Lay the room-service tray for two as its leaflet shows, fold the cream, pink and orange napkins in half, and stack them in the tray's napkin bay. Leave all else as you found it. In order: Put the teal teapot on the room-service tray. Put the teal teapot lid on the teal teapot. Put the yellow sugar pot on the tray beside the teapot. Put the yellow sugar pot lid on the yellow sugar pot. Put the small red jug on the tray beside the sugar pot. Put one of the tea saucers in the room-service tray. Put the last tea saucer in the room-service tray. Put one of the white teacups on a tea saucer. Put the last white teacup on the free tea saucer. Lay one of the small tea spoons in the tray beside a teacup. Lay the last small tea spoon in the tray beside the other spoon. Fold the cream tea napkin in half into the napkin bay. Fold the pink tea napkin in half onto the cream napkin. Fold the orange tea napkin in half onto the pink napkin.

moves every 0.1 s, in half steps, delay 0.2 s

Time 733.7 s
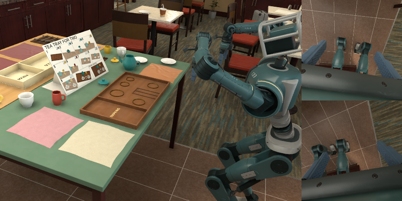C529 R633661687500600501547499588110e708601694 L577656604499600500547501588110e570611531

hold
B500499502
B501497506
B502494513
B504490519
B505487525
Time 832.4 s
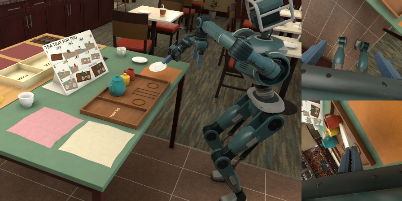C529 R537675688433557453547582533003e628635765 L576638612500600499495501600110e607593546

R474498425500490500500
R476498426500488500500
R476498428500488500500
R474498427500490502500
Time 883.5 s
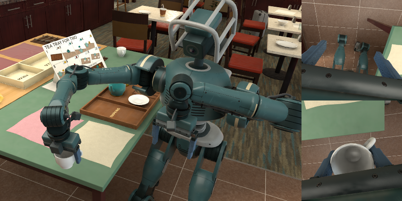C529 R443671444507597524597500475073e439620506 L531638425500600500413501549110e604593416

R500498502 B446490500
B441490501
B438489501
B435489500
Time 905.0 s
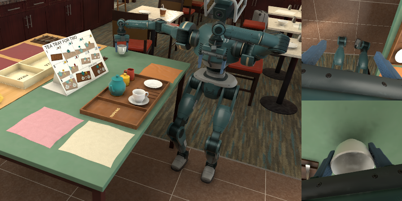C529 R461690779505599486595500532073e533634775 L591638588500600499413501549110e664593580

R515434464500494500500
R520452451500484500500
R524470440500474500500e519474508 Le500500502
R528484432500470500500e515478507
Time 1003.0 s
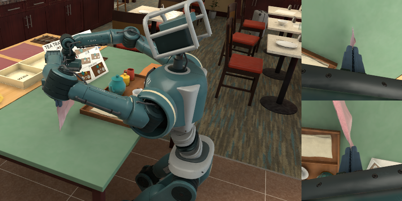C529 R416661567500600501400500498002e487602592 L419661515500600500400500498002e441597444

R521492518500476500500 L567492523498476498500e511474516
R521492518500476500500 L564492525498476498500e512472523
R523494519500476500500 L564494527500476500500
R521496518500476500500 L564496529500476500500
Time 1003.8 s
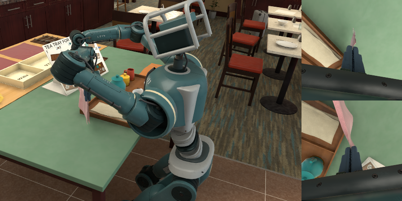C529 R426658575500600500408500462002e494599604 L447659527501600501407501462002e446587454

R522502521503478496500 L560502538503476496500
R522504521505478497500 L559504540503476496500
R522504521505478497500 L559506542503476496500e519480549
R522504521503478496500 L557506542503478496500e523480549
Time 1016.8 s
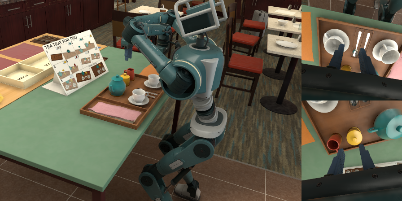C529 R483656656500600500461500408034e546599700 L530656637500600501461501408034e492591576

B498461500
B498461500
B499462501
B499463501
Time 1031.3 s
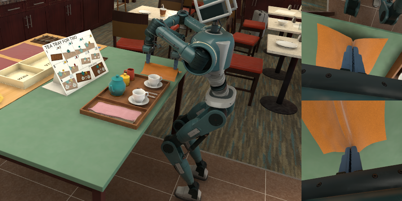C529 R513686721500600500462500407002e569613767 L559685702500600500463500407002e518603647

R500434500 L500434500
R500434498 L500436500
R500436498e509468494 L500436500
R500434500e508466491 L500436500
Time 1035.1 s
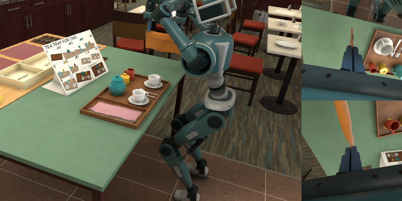C529 R509629715500600500464500407002e572590755 L556629697500600500464500407002e523581631

B501521501
B501523501
B501525501
B501527501
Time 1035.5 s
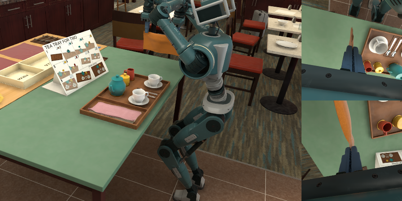C529 R506629707500600500464500407002e568590747 L553629688500600500464500407002e520581623

B501529500
B502530500
B502531501
L500500500 B502533501
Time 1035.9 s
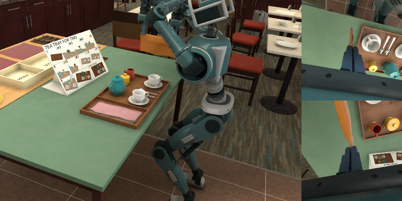C529 R501629695500600500464500407002e563590736 L548629677500600500464500407002e515581612

B501534501
B501535501
B502536501
B502537501
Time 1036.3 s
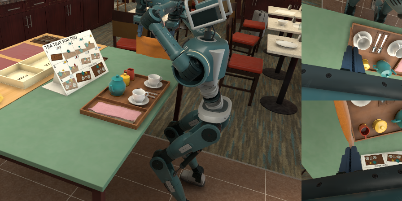C529 R495629682500600500464500407002e557590723 L542629663500600500465501406002e509581599

B502538501
B502539501
B502539501
B502540501
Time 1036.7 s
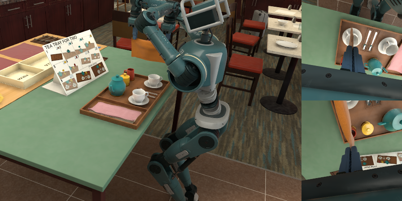C529 R488629666500600500465500406002e550590708 L535629648500600500465500406002e502581584

B502540501
B502540501
B501540501
B501539501
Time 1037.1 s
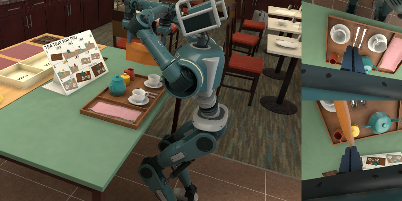C529 R480629650500600500465500406002e543590692 L527629632500600500465501406002e495581567

B502539501
B502539501
B502539501
B502538501
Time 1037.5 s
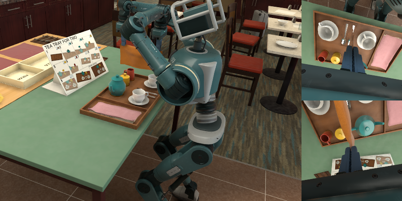C529 R472629631500600500465500406002e534590671 L520629614500600500465500406002e487581547

B502537501
B502537501
B502536501
B501534501
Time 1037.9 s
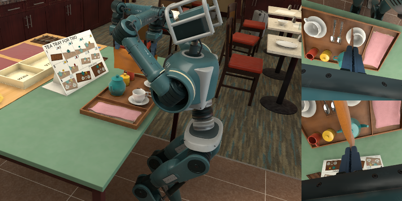C529 R466629618500600500466500406002e529590660 L514629600500600500466501406002e482581535

B501533501
B501532501
B502530501
B502529501
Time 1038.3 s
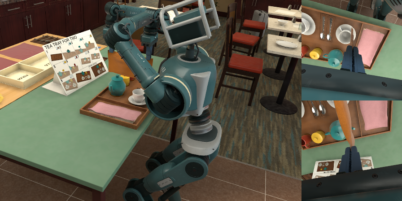C529 R460629602500600500466500406002e521590642 L507629584500600500466501406002e475581517

B501527500
B501526500
R502500500 B501524501
B501522501
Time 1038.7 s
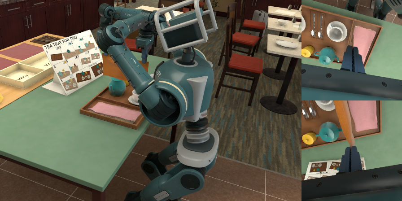C529 R455629590500600500466500406002e516590631 L502629573500600500466501406002e470581506

B501520500
B501518500
B501516501
B501514501
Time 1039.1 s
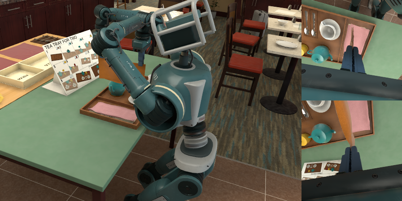C529 R452629583500600500466500406002e513590624 L499629566500600500466501406002e467581499

B501511500
B500509500
B500507500
B500505500
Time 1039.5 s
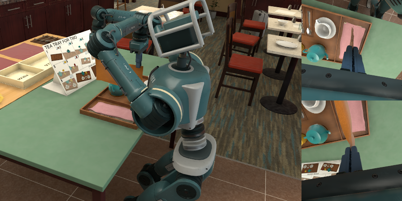C529 R449629577500600500466500406002e511590619 L497629560500600500466501406002e465581493

B500503500
hold
hold
hold
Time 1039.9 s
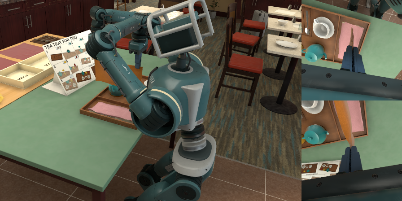C529 R449629576500600500466500406002e510590616 L496629558500600500466501406002e464581491

hold
hold
hold
R501504504 L501504504
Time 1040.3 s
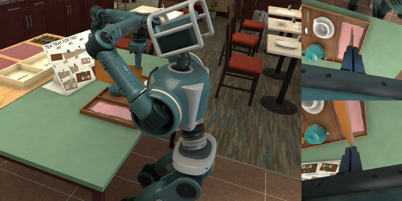C529 R449629576500600500466500406002e510590616 L496629558500600500466501406002e464581491

R503510507 L503510507
R504518513502500498500 L504518513502500498500
R502526519504500499500 L503526517
R504534523504500499500 L504534523504500499500
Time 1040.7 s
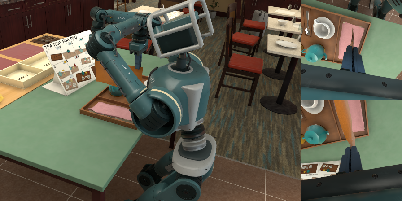C529 R449632577500600501466501406002e510591618 L496631560501600501466501406002e464582492

R507538528504500499500 L507538528504500499500
R507540528504500499500 L509540528504500499500
R507542528504500499500 L507542528504500499500
R505542525505500497500 L505542525506500499500
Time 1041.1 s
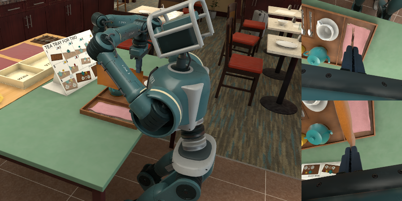C529 R450638582501600504466504406002e512593620 L497638565502600503466504406002e464584495

R506544524505500497500 L506544524507500497500
R504546521506500499500 L504546519505500497500
R503548517506500499500 L503546515505500497500
R504548513505500497500 L504546513506500499500
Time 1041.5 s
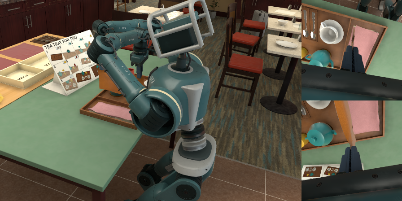C529 R451648588502600507466508406002e513597624 L499647570503600507466508406002e463588499

R502546511505500497500 L502546511506500499500
R500540508504500499500 L500542508505500497500
R501532506504500499500 L501534506505500497500
R501524504504500499500 L501524504
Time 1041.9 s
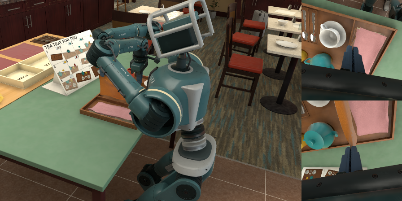C529 R452659591504599512467512407002e512602626 L499659573505599512466513407002e461594502

R502516502 L502514502502500500500
Re500496498 L500506502
R500502502
hold
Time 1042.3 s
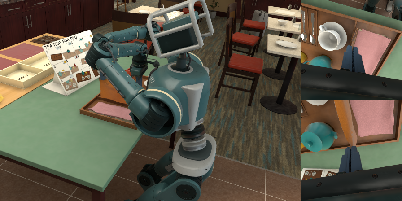C529 R452663591504599513467514407002e512603626 L499662574505599513466514407002e461595502

R500500500 L500500500
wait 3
R500504500 L500502498
R498508498 L498508498
R499514496 L497514495
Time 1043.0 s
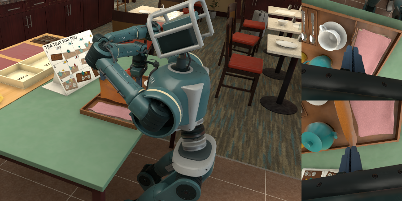C529 R452663591504599513467514407002e512603626 L499663574505599513466514407002e461596502

R497518493 L497518493
R496524489502500500500 L498524489502500498500
R494528487504500499500 L496528487
R493526484505500497500 L493526482504500499500
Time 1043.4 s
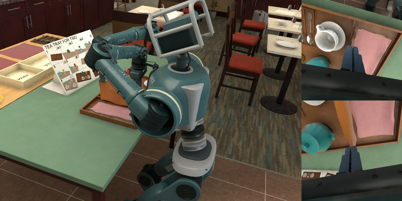C529 R451667590504599514467514407002e510604625 L499667572506599514466515407002e459597501

R492522480507500497500 L492522480507500497500
R492520478507500497500 L490520478507498497500
R493518476507500497500 L490518478507498497500
R493518476506500499500 L491518476507500497500
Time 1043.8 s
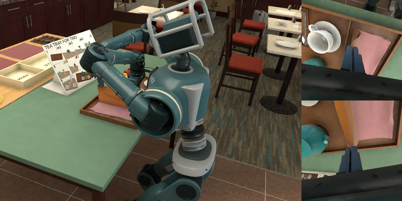C529 R450672586506598518467519408002e506605622 L497671569507598517467519408002e456598498

R491518476506500499500 L491518476507500497500
R490520478507500497500 L491518476509500498500
R490520478509500498500 L491520476507500497500
R491518476509500498500 L490520478507500497500
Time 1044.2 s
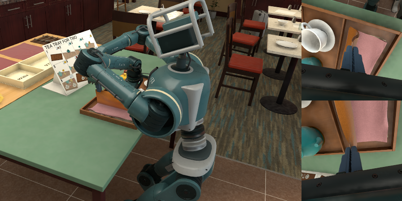C529 R448677580508597523467524409002e499607616 L495676563509597524468525409002e451599491

R493518476507500497500 L490518478507500497500
R492520478507500497500 L491518476507500497500
R492520478507500497500 L493520476507500497500
R491518476507500497500 L490520478507500497500
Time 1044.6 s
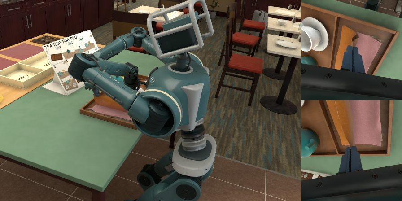C529 R447681576510596528468530410002e494608611 L494680558511595528468530410002e449601486

R491518476507500497500 L490518478507500497500
R490520478509500498500 L490520478507500497500
R492520478509500498500 L492520478509500498500
R492520478507500497500 L492520478509500498500
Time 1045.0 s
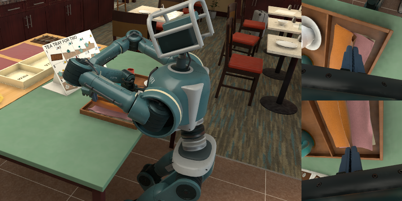C529 R444685570512593534468536412002e488611602 L492685553513593534469536412002e445604478

R492520480507500497500 L492520478507500497500
R493518482506500499500 L492518480504500499500
R495514483504500499500 L493514484504500499500
R496510489 L496510491
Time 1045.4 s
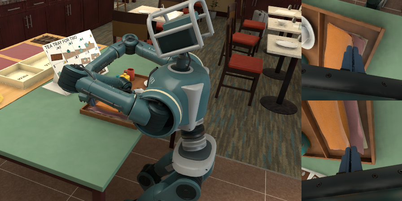C529 R443690566514591539469541414002e484614595 L490689548514591539469541414002e442607472

R497506493 L497506493
R498502498 L499504496
hold
hold
